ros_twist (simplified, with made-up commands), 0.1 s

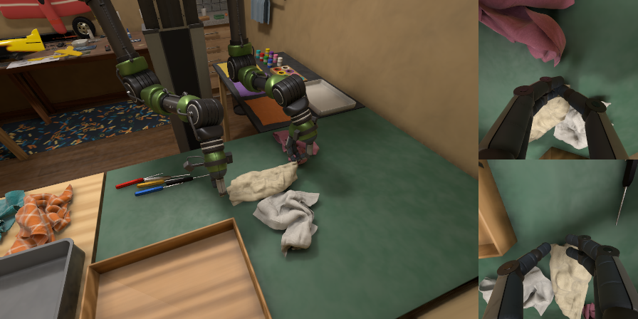R 567 -5 76, 0 0 -100, -100 3 0, 22, tips 0 -20 146, 12 19 146, -12 19 146. L 530 284 73, 0 0 -100, 90 44 0, 0, tips 0 3 144, 12 0 145, -12 -6 148. Base. Camera 985 -63 600, -69 21 -70, 32 95 -4

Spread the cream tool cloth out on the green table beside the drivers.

right_twist: {linear: {x: 0.067, y: 0.047, z: -0.067}, angular: {x: 0.00, y: 0.00, z: 0.00}}
right_gripper: {position: 0.022}
right_thumb: {thumb_x: 0.000, thumb_y: 0.000, thumb_z: 0.000}
right_index: {index_x: 0.000, index_y: 0.000, index_z: 0.000}
right_middle: {middle_x: 0.000, middle_y: 0.000, middle_z: 0.000}
left_twist: {linear: {x: 0.000, y: 0.003, z: -0.001}, angular: {x: 0.00, y: 0.00, z: 0.00}}
left_gripper: {position: 0.000}
left_thumb: {thumb_x: 0.000, thumb_y: 0.000, thumb_z: 0.000}
left_index: {index_x: 0.000, index_y: 0.000, index_z: 0.000}
left_middle: {middle_x: 0.000, middle_y: 0.000, middle_z: 0.000}
cmd_vel: {linear: {x: 0.000, y: 0.000}, angular: {z: 0.00}}
